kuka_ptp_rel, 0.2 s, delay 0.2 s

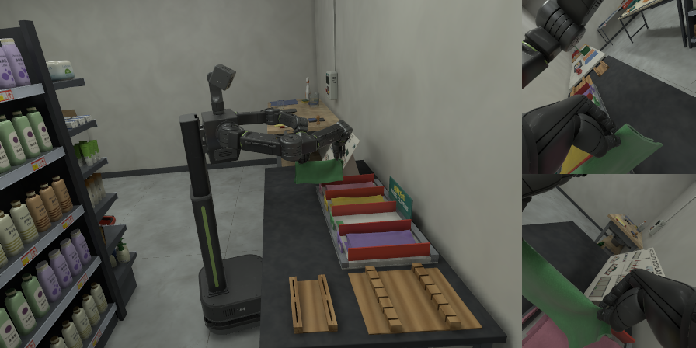R joints 80 46 -76 70 113 -71 -57, 598 -223 210, 1 3 -100, 25 97 3, 0, tips 14 27 104, 18 39 105, 3 37 105, -11 38 103, -24 40 92. L joints 87 0 -88 82 103 -57 -27, 416 -194 210, 0 0 -100, 24 97 0, 0, tips 13 -28 104, 18 -40 105, 4 -39 105, -10 -38 102, -23 -39 92. Torso joints 745. Base. Camera -78 -1696 782, 17 91 -37, 97 -22 -10

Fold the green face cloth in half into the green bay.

R: PTP_REL {A1 0.01, A2 0.05, A3 0.00, A4 0.12, A5 -0.01, A6 0.03, A7 0.06}
L: PTP_REL {A1 0.02, A2 0.03, A3 -0.01, A4 0.09, A5 -0.03, A6 0.02, A7 0.07}
SET_base({forward 6.0, left -56.5, turn_left 0.08})
